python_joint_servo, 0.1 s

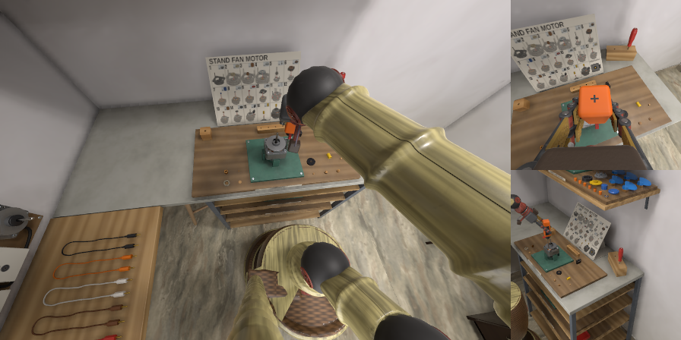R joints -26 -37 20 118 -28 49 47, 433 88 289, 63 -9 -77, -14 -99 0, 41. Torso joints 24. Camera 37 194 677, 48 2 -88, 3 -100 0
arm.servo_j([-0.456, -0.651, 0.357, 2.051, -0.493, 0.849, 0.824])
arm.gripper.move(0.041)
torso.move(0.024)

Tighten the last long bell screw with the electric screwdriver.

arm.servo_j([-0.457, -0.657, 0.368, 2.067, -0.502, 0.831, 0.839])
arm.gripper.move(0.030)
